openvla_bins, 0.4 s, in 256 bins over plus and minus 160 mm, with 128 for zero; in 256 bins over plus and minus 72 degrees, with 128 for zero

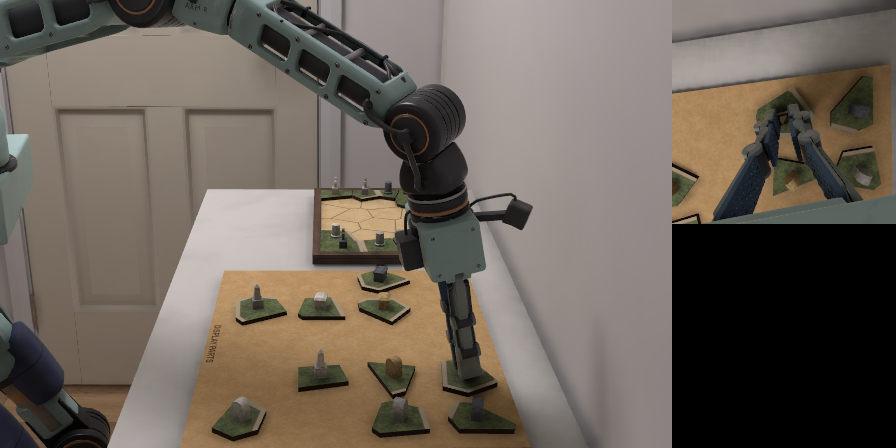R 147 150 1038, 20 90 38, 14 36 -92, 13. Base. Camera 553, 1 -93 -36

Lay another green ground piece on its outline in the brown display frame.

127 119 128 128 129 128 16 128 128 128
